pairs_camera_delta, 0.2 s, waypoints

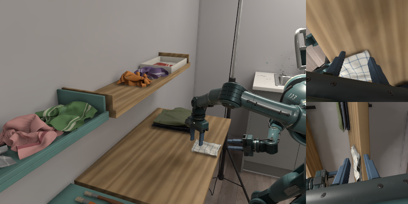R 427 235 1413, -88 2 48, 22 90 37, 33. L 224 200 1313, 0 94 34, -54 -29 79, 54. Base. Camera 1509, 1 -94 -33

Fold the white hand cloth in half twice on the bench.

L: position x=+18 y=-2 z=+7 rotation rx=-0.1 ry=+7.3 rz=+2.6
